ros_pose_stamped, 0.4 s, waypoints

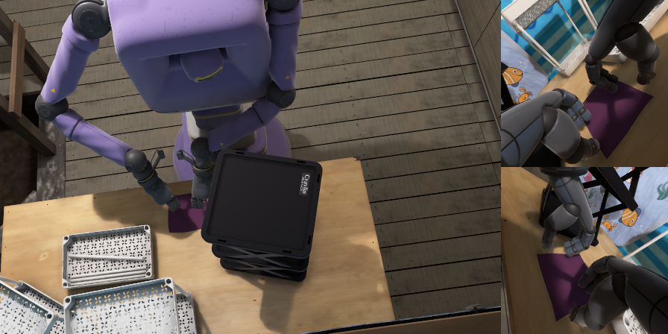R 427 -181 48, 1 0 -100, 86 51 1, 31, tips 17 17 105, 26 64 106, 7 64 106. L 430 -77 47, -1 -1 -100, -97 22 1, 30, tips 17 -17 105, 26 -63 106, 7 -63 106. Camera 977 131 1628, -37 -2 -93, 12 99 -7
right_pose: {position: {x: 0.4267, y: -0.1805, z: 0.0483}, orientation: {x: 0.497, y: 0.868, z: 0.001, w: 0.004}}
right_gripper: {position: 0.0311}
right_thumb: {thumb_x: 0.0169, thumb_y: 0.0171, thumb_z: 0.1054}
right_index: {index_x: 0.0263, index_y: 0.0638, index_z: 0.1063}
right_middle: {middle_x: 0.0072, middle_y: 0.0638, middle_z: 0.1063}
left_pose: {position: {x: 0.4297, y: -0.0765, z: 0.0469}, orientation: {x: 0.623, y: -0.782, z: -0.001, w: 0.006}}
left_gripper: {position: 0.0303}
left_thumb: {thumb_x: 0.0168, thumb_y: -0.0172, thumb_z: 0.1054}
left_index: {index_x: 0.0263, index_y: -0.0632, index_z: 0.1065}
left_middle: {middle_x: 0.0072, middle_y: -0.0632, middle_z: 0.1065}

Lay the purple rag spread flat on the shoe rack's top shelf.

right_pose: {position: {x: 0.4210, y: -0.1746, z: 0.0159}, orientation: {x: 0.476, y: 0.879, z: 0.002, w: 0.003}}
right_gripper: {position: 0.0319}
right_thumb: {thumb_x: 0.0169, thumb_y: 0.0168, thumb_z: 0.1061}
right_index: {index_x: 0.0263, index_y: 0.0640, index_z: 0.1063}
right_middle: {middle_x: 0.0072, middle_y: 0.0640, middle_z: 0.1063}
left_pose: {position: {x: 0.4193, y: -0.0827, z: 0.0134}, orientation: {x: 0.638, y: -0.770, z: 0.003, w: 0.003}}
left_gripper: {position: 0.0309}
left_thumb: {thumb_x: 0.0171, thumb_y: -0.0164, thumb_z: 0.1051}
left_index: {index_x: 0.0263, index_y: -0.0631, index_z: 0.1067}
left_middle: {middle_x: 0.0072, middle_y: -0.0622, middle_z: 0.1060}
